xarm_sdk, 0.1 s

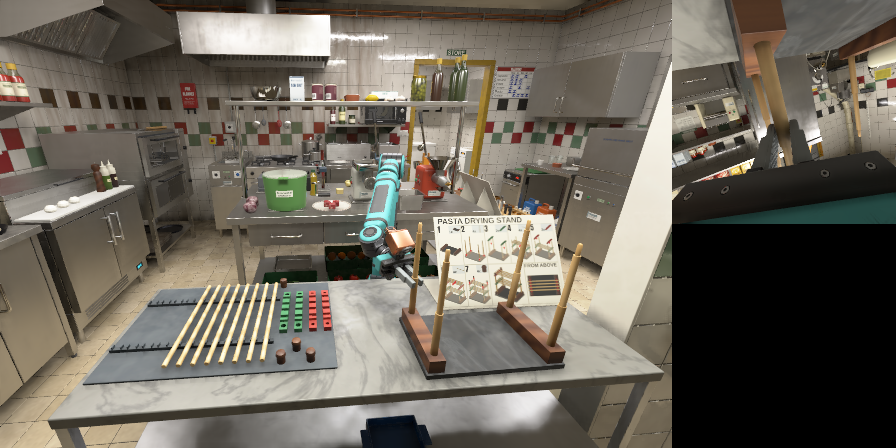R 574 -246 153, 99 1 -16, -1 100 1, 17. Base. Camera 1146 -753 589, -85 40 -34, 42 91 0
arm.set_servo_cartesian([574.1, -246.2, 153.3, 178.2, 80.5, 179.0])
arm.set_gripper_position(130)
base.move(0.0, 0.0, 0.0)

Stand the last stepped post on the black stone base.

arm.set_servo_cartesian([574.1, -246.5, 149.0, 178.5, 80.5, 179.3])
arm.set_gripper_position(74)
